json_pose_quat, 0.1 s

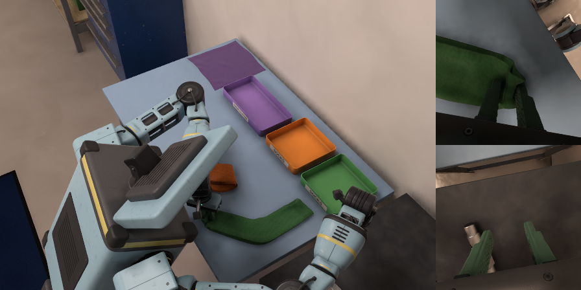R 627 -290 974, 1 -1 -100, 99 16 1, 45. L 318 42 835, 8 -7 -99, -70 70 -11, 22. Base. Camera 59 -738 2167, 24 61 -76, 92 -40 -3
{"right": {"position": [0.627, -0.290, 0.974], "rotation": [0.005, 0.647, 0.763, 0.001], "gripper": 0.045}, "left": {"position": [0.318, 0.042, 0.835], "rotation": [0.024, -0.382, 0.922, -0.049], "gripper": 0.022}, "base": [0.000, 0.000, 0.000]}

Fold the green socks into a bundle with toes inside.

{"right": {"position": [0.627, -0.290, 0.973]}, "left": {"position": [0.323, 0.036, 0.832], "rotation": [0.023, -0.384, 0.922, -0.051], "gripper": 0.014}}
